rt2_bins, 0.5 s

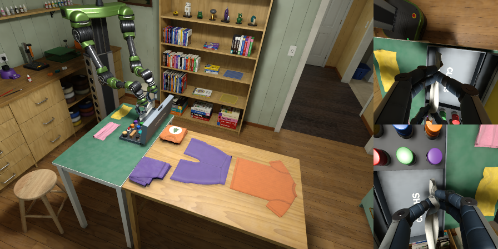R 658 -172 887, -16 -6 -98, -90 -39 17, 0, tips 0 -6 142, 12 7 144, -12 6 144. L 615 -17 926, -16 -5 -99, 93 33 -17, 0, tips 0 4 141, 12 -6 144, -12 -7 144. Base. Camera 1856 -1167 1895, -48 66 -58, 78 62 6

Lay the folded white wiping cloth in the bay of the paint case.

0 145 134 120 129 125 128 255 128 128 128 128 128 128 128 128 128 148 135 116 128 125 128 255 128 128 128 128 128 128 128 128 128 128 128 128
